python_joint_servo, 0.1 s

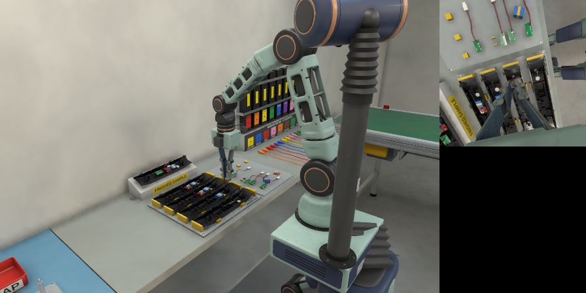R joints -2 13 -8 118 2 49 85, 429 -34 890, 0 -1 -100, -100 2 0, 8. Torso joints 255. Base. Camera -306 800 1448, 63 -68 -37, -74 -67 -3
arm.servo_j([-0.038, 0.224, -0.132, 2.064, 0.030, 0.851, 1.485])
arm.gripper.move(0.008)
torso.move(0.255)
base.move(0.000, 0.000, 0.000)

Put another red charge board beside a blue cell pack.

arm.servo_j([-0.125, 0.217, -0.094, 2.081, 0.026, 0.844, 1.601])
arm.gripper.move(0.000)
